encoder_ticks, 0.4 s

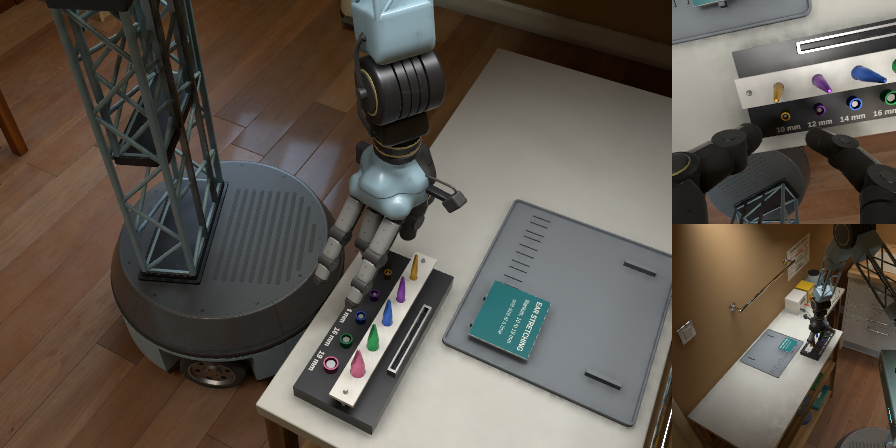R joints 53 51 -1 112 7 15 67, 423 -478 116, 4 -1 -100, -60 -80 -1, 39, tips 0 -32 175, 30 122 160, 0 30 178, -30 120 161. Torso joints 664. Base. Camera 406 -1126 881, -7 66 -75, 100 10 0
2648,2634,2038,3320,2132,2217,2805,39,0,-32,175,30,122,160,0,30,178,-30,120,161,664,0,0,2048

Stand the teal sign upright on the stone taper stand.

2638,2617,2067,3347,2135,2061,2787,75,0,-52,176,30,126,156,0,49,178,-30,124,157,664,0,0,2048
